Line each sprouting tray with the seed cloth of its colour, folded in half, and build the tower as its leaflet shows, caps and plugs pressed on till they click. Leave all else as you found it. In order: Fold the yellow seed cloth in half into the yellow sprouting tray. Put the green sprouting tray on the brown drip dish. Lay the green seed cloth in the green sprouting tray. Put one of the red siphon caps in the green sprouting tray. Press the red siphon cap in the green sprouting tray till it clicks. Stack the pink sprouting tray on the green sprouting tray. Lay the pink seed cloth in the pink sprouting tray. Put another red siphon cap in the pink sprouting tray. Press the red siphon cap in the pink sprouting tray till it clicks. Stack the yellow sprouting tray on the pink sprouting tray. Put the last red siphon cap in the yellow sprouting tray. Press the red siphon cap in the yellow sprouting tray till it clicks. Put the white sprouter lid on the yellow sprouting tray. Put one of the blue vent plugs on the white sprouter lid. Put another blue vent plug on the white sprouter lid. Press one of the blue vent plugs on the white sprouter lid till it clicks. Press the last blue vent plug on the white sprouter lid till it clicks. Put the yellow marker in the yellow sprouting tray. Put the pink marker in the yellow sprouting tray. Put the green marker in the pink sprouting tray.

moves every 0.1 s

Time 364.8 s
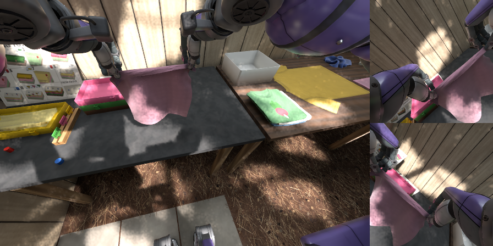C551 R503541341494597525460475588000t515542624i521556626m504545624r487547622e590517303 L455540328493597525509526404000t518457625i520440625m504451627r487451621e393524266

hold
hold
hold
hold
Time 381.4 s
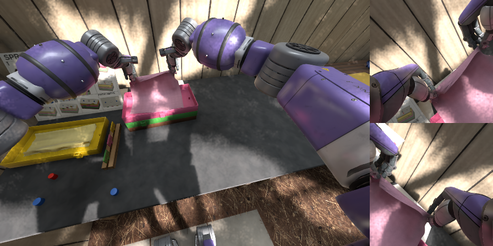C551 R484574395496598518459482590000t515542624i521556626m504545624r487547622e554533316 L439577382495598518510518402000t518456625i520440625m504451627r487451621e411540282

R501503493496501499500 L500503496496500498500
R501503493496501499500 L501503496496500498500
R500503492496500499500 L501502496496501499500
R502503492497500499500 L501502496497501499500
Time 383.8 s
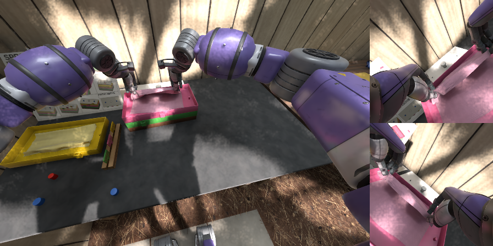C551 R489583373501600498465503594000t515542624i521556626m504545624r487547622e563535314 L442584367501600498505498400000t518456625i520440625m504451627r487451621e406541278

R501505493 L501504495498501500500
R501506494498500500500 L501505495
R501506495 L501506495499500499500
R501506495 L500506496499500499500
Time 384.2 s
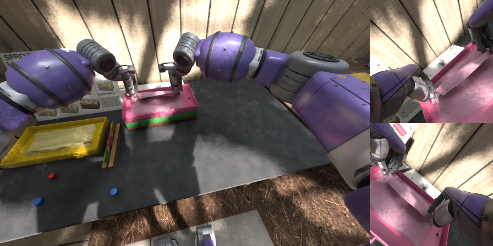C551 R489586370501600496465504594000t515542624i521556626m504545624r487547622e564536314 L442587365501600496505495400000t518456625i520440625m504451627r487451621e406542277

R501507494499501500500 L500505496
R501507495e502499500 L501506495499501500500
R501507495 L501506495
R501506495499500500500 L500506495499500500500
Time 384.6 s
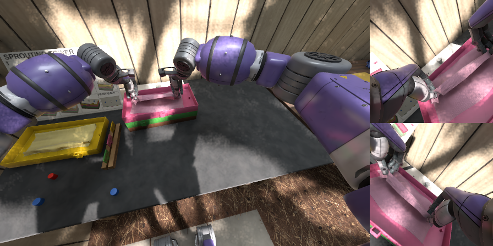C551 R489588368501600495466505594000t515542624i521556626m504545624r487547622e565536314 L442589363501600495504494400000t518456625i520440625m504451627r487451621e405543276

R501507494 L501506495499500500500
R501507494499501499500 L501506496499501500500
R501506496 L500505497
hold
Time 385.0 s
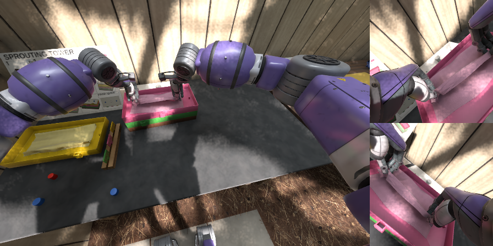C551 R490591366502600494467507594000t515542624i521556626m504545624r487547622e566537313 L443591361501600493503493400000t518456625i520440625m504451627r487451621e404544275

hold
hold
R500501498 L500501499
R500503497 L501502497
R500504497499499501500 L501503497
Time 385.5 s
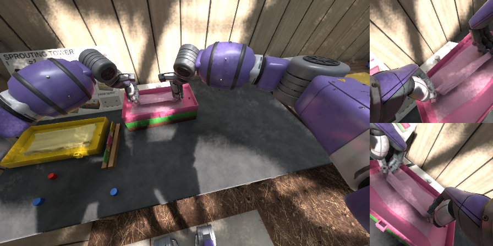C551 R490592365502600493467507594000t515542624i521556626m504545624r487547622e566538313 L443592361501600493503493400000t518456625i520440625m504451627r487451621e404545275

R500503497 L500504497
R500503496 L500504497499500500500
R500504496 L500503497
R501505498 L501503498
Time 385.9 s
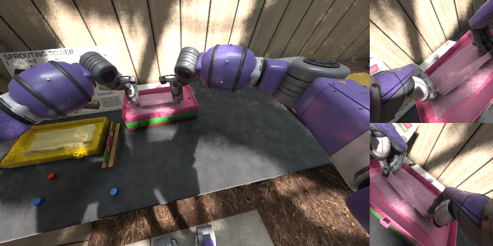C551 R490593364501600493466507594000t515542624i521556626m504545624r487547622e567539313 L443593360501600493503493400000t518456625i520440625m504451627r487451621e403545274

R501505499 L501504499
R501505499 L500505499
R500505499 L500504499
hold
